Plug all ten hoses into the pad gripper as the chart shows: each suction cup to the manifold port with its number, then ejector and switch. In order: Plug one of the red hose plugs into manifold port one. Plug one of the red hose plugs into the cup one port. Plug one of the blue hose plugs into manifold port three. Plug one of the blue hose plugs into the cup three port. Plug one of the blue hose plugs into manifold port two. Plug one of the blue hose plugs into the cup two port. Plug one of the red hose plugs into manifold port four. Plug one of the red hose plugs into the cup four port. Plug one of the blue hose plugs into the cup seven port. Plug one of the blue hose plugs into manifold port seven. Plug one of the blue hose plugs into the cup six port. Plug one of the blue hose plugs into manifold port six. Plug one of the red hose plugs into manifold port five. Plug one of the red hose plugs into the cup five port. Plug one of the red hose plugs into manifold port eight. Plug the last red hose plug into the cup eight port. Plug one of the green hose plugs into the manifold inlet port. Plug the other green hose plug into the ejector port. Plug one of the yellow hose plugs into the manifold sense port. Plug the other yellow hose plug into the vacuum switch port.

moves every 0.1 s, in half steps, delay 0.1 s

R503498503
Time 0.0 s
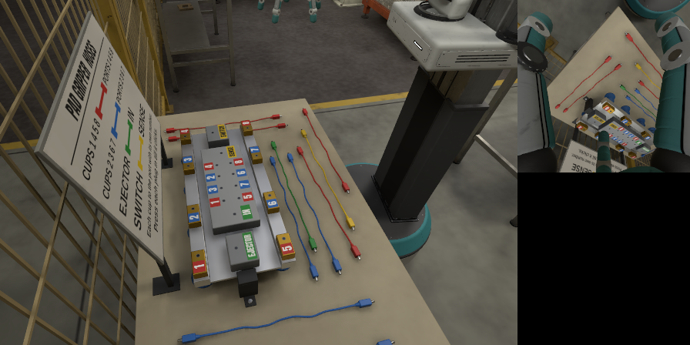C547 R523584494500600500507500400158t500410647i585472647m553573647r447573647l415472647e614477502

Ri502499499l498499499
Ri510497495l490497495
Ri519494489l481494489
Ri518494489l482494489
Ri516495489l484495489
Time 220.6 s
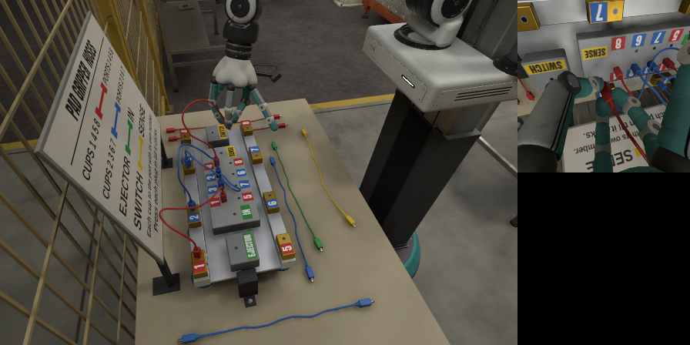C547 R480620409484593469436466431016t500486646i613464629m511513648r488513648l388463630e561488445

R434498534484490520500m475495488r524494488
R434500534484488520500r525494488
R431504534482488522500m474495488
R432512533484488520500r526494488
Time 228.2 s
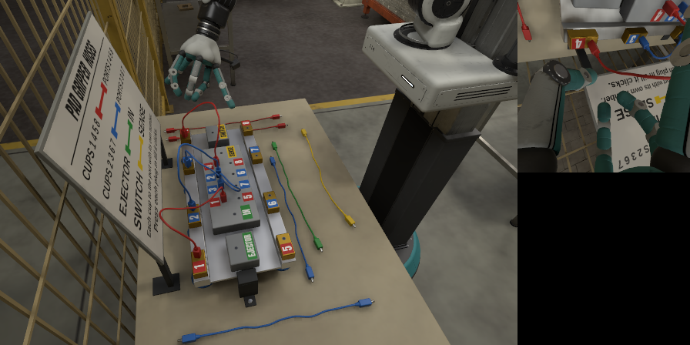C547 R454616429467577446460437434036t500473646i612464630m515521646r485521646l388463630e548497460

hold
R513500500500496497500
R528500497502492494500
R549502493505488491500
R568502489507482488500
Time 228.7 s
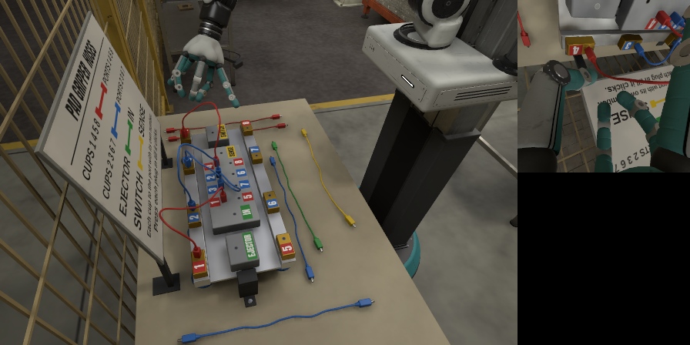C547 R458616428471579446461439432036t500473646i612464630m515521646r485521646l388463630e549496460

R587504485508476484500
R595504484509474482500
R597506486511472480500
R595504484512470482500
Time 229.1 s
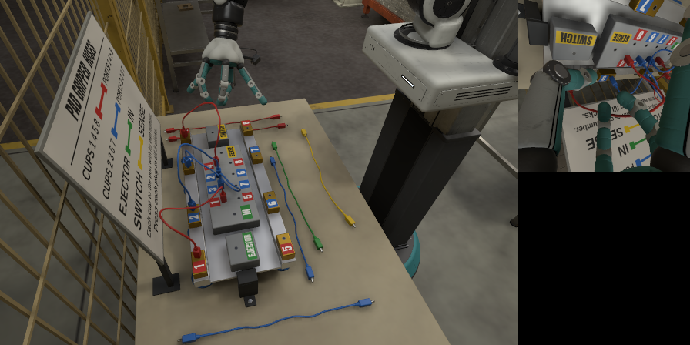C547 R476618425490585447466447422036t500473646i612464630m515521646r485521646l388463630e554492458

R592504485512470482500
R589504485515470481500
R584504486515470481500
R581504486514470483500
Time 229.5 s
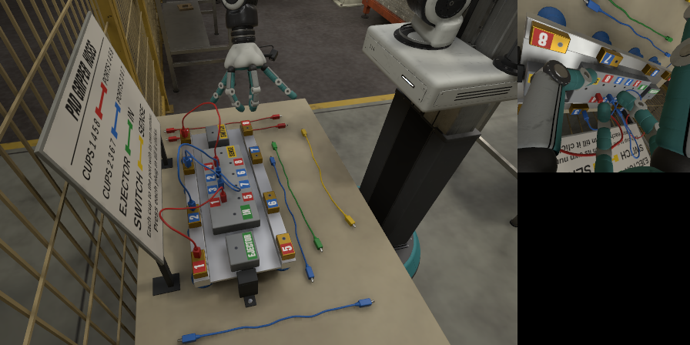C547 R496619422512589456478460411036t500474646i612464630m515521646r485521646l388463630e558489455

R577504488515470484500
R574506488515470484500
R567512487515470484500
R561520488517472485500
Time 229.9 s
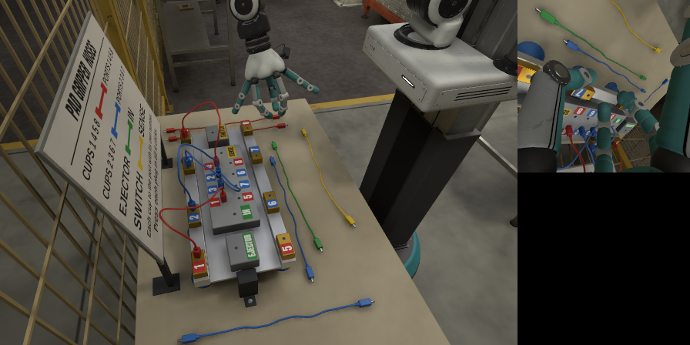C547 R512620419530591471494471404036t500474646i612464630m515521646r485521646l388463630e561488450

R556528491517472485500
R553532492515472484500
R549534491517472485500
R548534492517472485500
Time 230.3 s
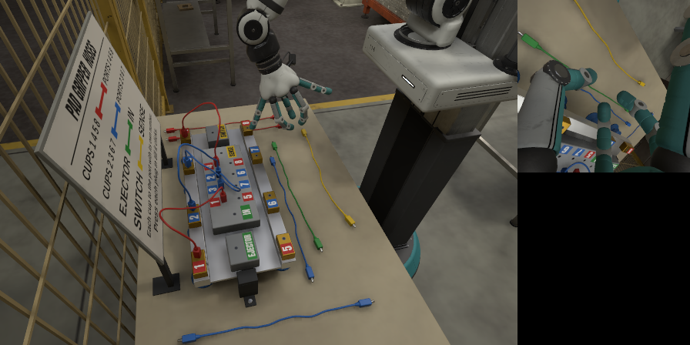C547 R524627417545589490512483402036t500474646i612464630m515521646r485521646l388463630e558491443

R548536492516472487500
R548540492516474487500
R542544493513480490500
R534544496509486492500
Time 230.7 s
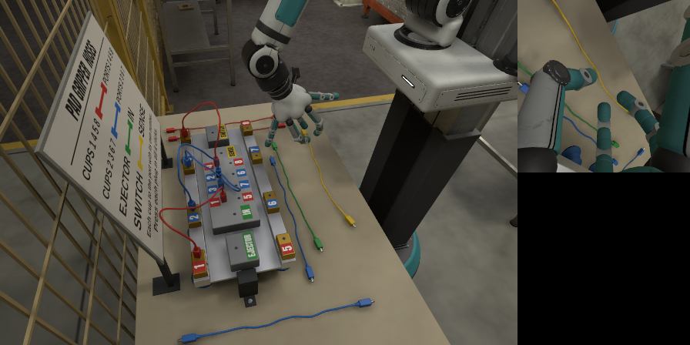C547 R534635415553584510530492405036t500474646i612464630m515521646r485521646l388463630e553497434

R521536499504492495500
R512524502
R506512502500500500500
hold
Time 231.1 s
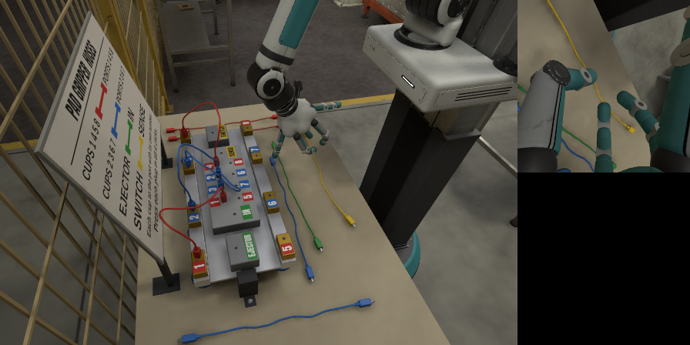C547 R538642414555582515535494406036t500474646i612464630m515521646r485521646l388463630e550502428

hold
hold
R500518503
R500538503
R500538503
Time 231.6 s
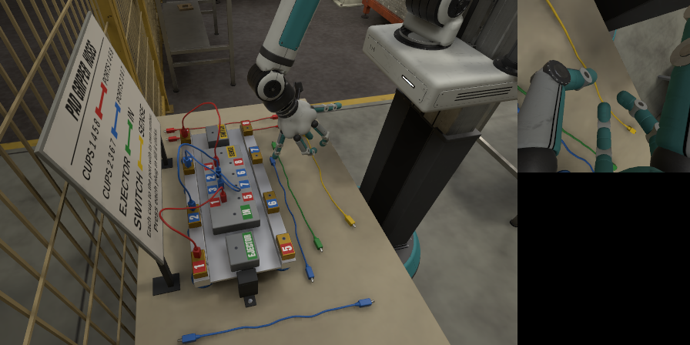C547 R538644414555582515535494406036t500474646i612464630m515521646r485521646l388463630e548504428

R500524500
R502514501
R503510503
hold
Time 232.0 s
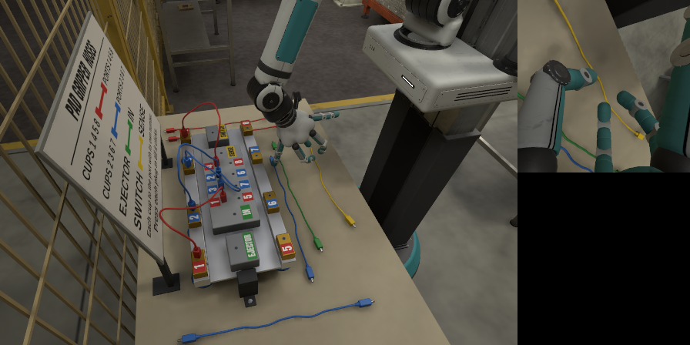C547 R538650414555582515535494406036t500474646i612464630m515521646r485521646l388463630e545508426

hold
Rl498499498
R502500504500500497500
hold
Rl498499497
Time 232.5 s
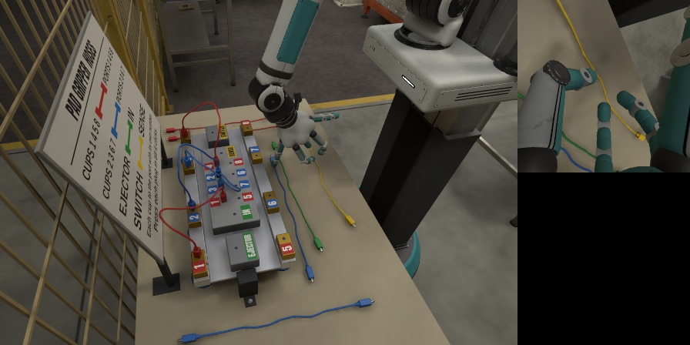C547 R538651414554583515535494407036t500474646i612464630m515521646r485521646l388464630e545508426

R500502503l498498497
R500502503501504498500
R499504504501508498500
R497504503500516497500
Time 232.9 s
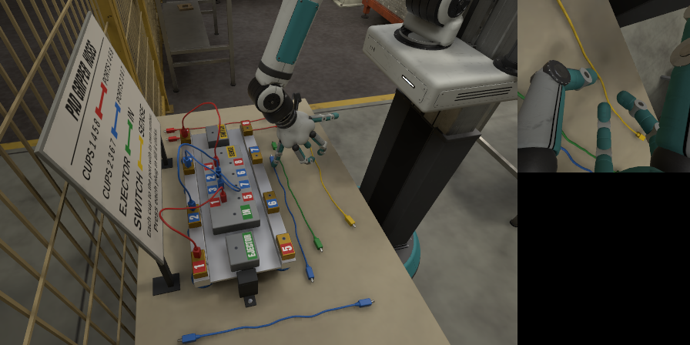C547 R538651414554583515535494406036t500474646i612464630m515521646r485521646l389464630e545508426

R493504502500526497500
R490504500500532497500l497497495
R490504497501536496500
R489502494501540496500l496497494
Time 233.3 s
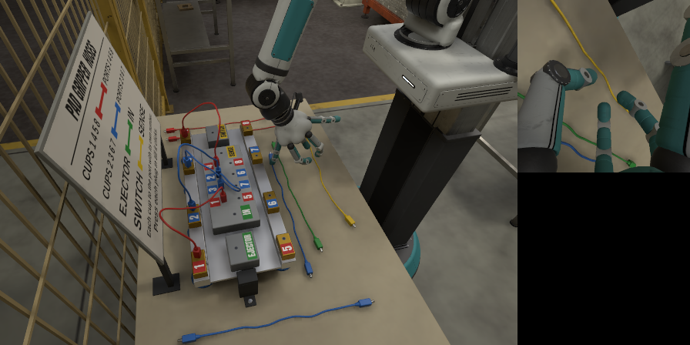C547 R536651413555583506520494402036t500474646i612464630m515521646r485521646l389465631e544508429

R491502492499540494500
R491502492499540494500l496496494
R489502491498540496500l496496493
R488502493498540496500l495496493
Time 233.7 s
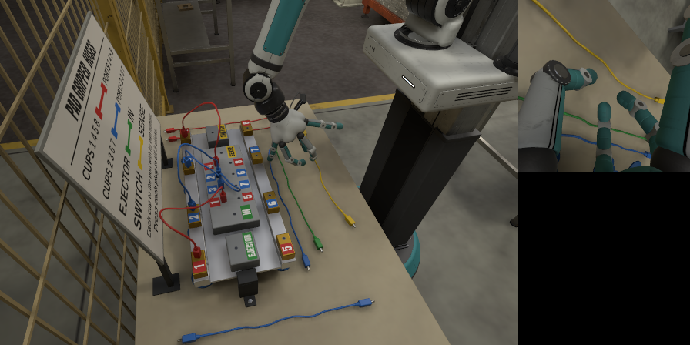C547 R533651410555583491493494400036t500474646i612464630m515521646r485521646l388464630e542508433

R488502496498540496500l494496492
R487502497498540496500l494497491
R485502496498540496500l494497491
R486502499498540496500l494497492
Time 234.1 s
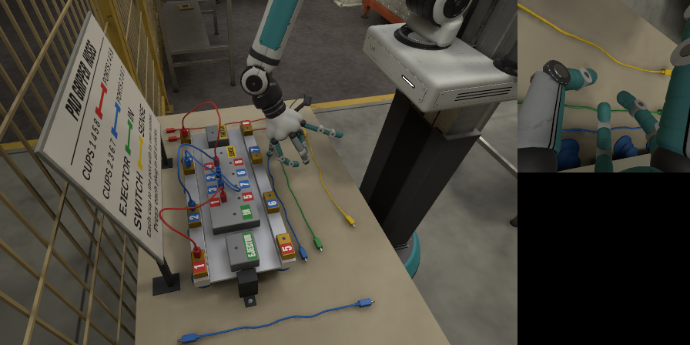C547 R530651408550583476466494406036t500474646i612464630m515521646r485521646l386463628e541508437

R486500499498540496500l494497491
R484500500498540496500l494497491
R484500500497540497500l494497491
R485500503497538497500l495498492
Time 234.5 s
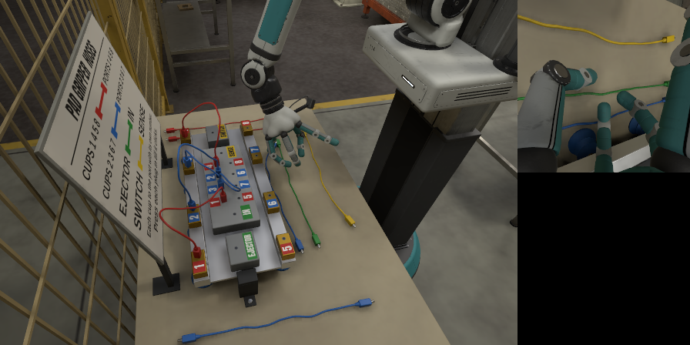C547 R526652407543583463442494419036t500474646i612464630m515521646r485521646l382461624e541507441

R485500503497538497500l496498493
R483500505498540499500l497498494
R487500507498540499500l498499495
R491500508498538499500l498499496
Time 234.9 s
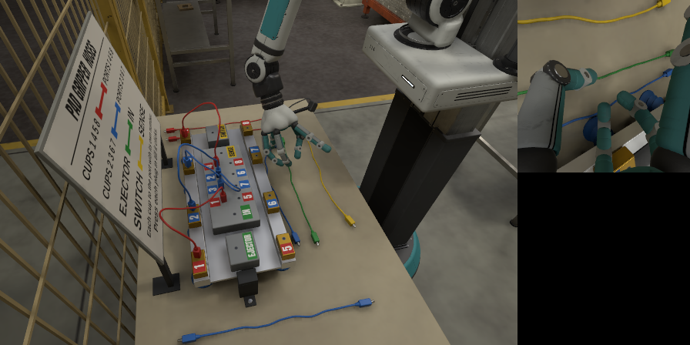C547 R522652406531583453422494438036t500474646i612464630m515521646r485521646l380461621e541506444

R500500510498536499500l499499496
R516500513497530500500l499499497
R530500514497522500500l499500497
R543500514497514497500l499500498
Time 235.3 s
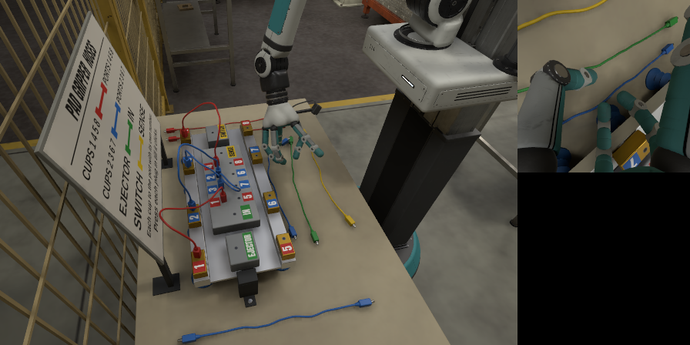C547 R521652408518583447409494459036t500474646i612464630m515521646r485521646l380461622e542504447

R547500515l500499498
R540500512497502500500l500499498
R528500507l500499498
R517500504l499498497
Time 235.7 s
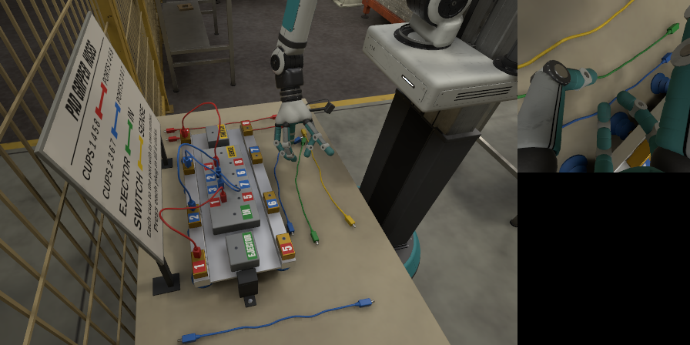C547 R529652410515583446407494464036t500474646i612464630m515521646r485521646l381462623e544501448

Rl499498497
Rl499498497
hold
R502498501l499499497
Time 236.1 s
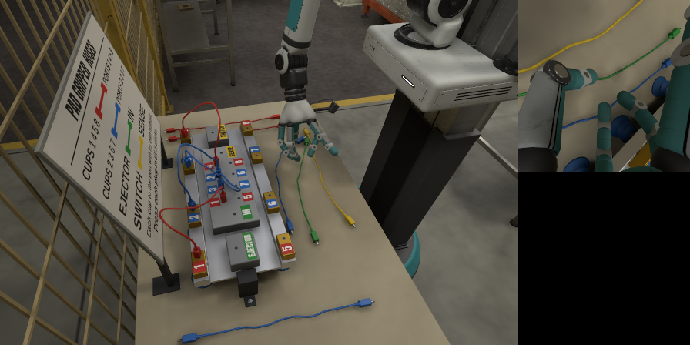C547 R531652411515583446407494464036t500474646i612464630m515521646r485521646l382462624e545501448

R502488501l499499497
R502476501l499499496
R502466501l499499498
R502460501l501501501
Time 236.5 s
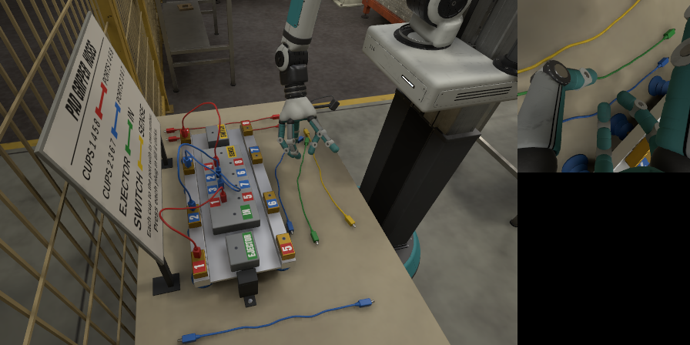C547 R531648411515582446407494465036t500474646i612464630m515521646r485521646l384462625e547499449

R502452501l501501501
R502450501l500501500
R502466501
hold
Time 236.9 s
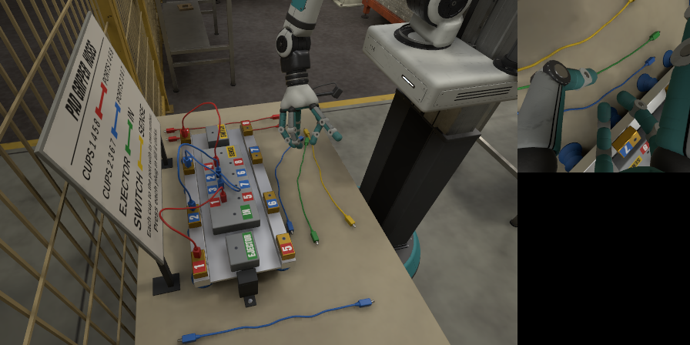C547 R531639411515582445407494465036t500474646i612464630m515521646r485521646l388464630e554492450

Rl497499497
R500498503
R500496503
R503486503l498499498
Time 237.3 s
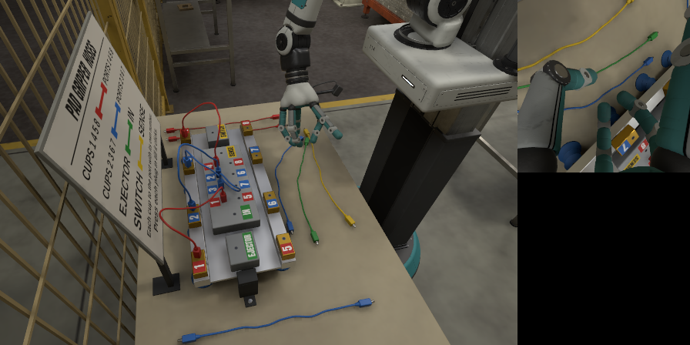C547 R531638411515582445407494465036t500474646i612464630m515521646r485521646l388464630e555491450

R503474503
R502454501
R502436501
R502426501
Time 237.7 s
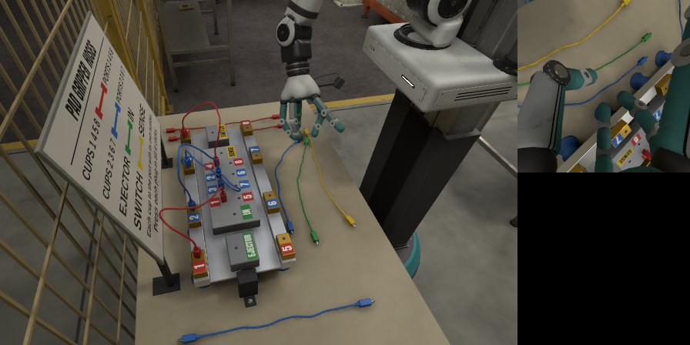C547 R531631411515582445407494465036t500474646i612464630m515521646r485521646l387463629e560488451

R502430501
R502446501
R500466503
R500482503
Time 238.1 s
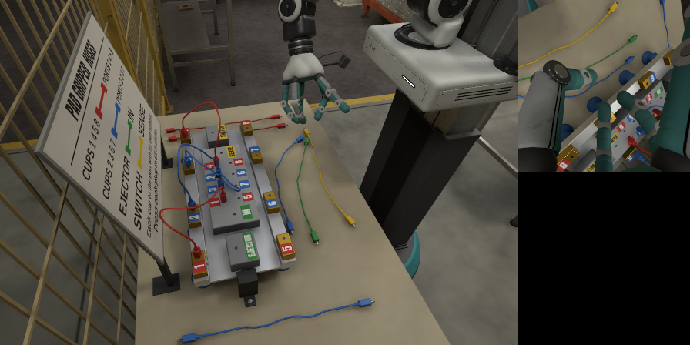C547 R531618410515582445407494465036t500474646i612464630m515521646r485521646l387463629e574481453

hold
hold
R502500501
B500501500
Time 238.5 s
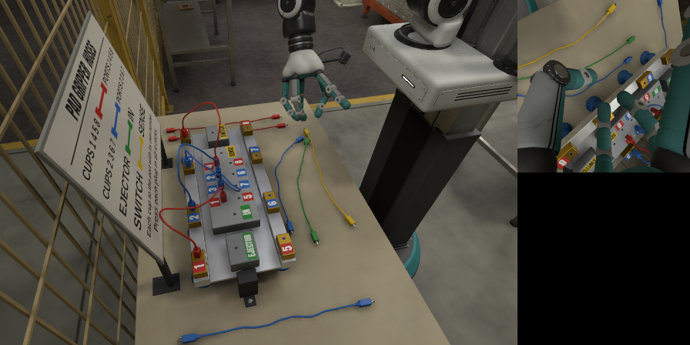C547 R531617411515582445407494465036t500474646i612464630m515521646r485521646l387463629e575480453

B499507500
B498517500
B497528500
B495538500
